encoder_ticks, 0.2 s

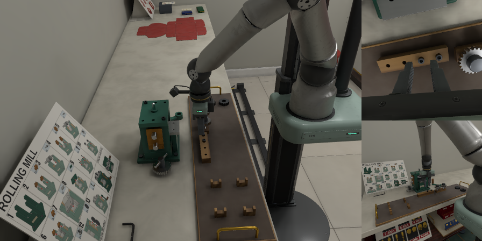R joints 34 36 -57 126 46 43 -26, 101 -397 90, 0 0 -100, -99 11 0, 27. Torso joints 514. Base. Camera 973 -439 718, -83 -3 -56, 1 100 -7
2438,2457,1402,3478,2577,2539,1747,27,514,0,0,2048

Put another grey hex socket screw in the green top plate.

2464,2454,1447,3493,2583,2501,1611,27,513,0,0,2048
